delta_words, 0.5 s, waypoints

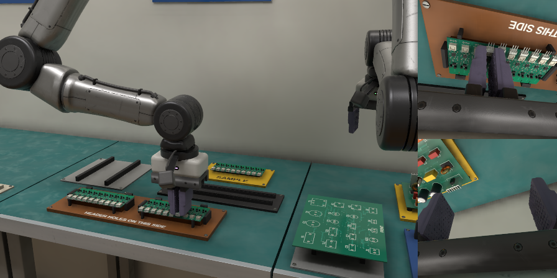R 364 234 868, 8 99 11, -83 0 56, 94. L -52 349 730, 0 100 1, -94 0 33, 8. Base. Camera 1186, 0 28 96, 100 0 0

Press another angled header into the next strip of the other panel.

R right 0 tipaway 0 L up 2 open 5
